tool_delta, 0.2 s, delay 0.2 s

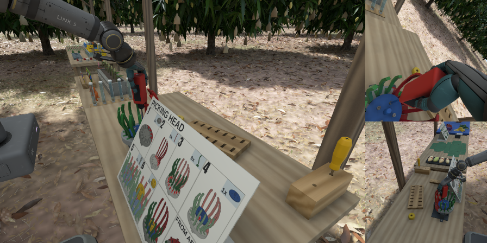R -164 224 704, 1 100 4, 47 -4 88, 35, tips 7 15 104, 20 62 105, 7 64 105. Base. Camera 479, 0 46 89, 100 0 0

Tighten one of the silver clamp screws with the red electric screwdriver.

R498499503501500503485t520539483i498481495m498478492 B500500500
